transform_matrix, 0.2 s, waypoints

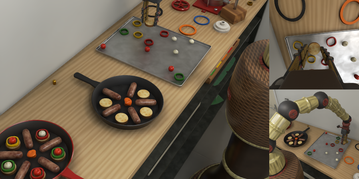R 548 -533 69, 0 0 -100, -86 51 0, 50. Base. Camera 621 1237 1226, -1 -73 -68, -100 -5 7
matrix: -0.510 -0.860 0.000 0.548 -0.860 0.510 0.005 -0.533 -0.004 0.002 -1.000 0.069; gripper: 0.050
base: 0.000 0.000 0.000

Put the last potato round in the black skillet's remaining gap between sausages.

matrix: -0.554 -0.832 -0.001 0.557 -0.832 0.554 0.006 -0.491 -0.004 0.004 -1.000 0.090; gripper: 0.047
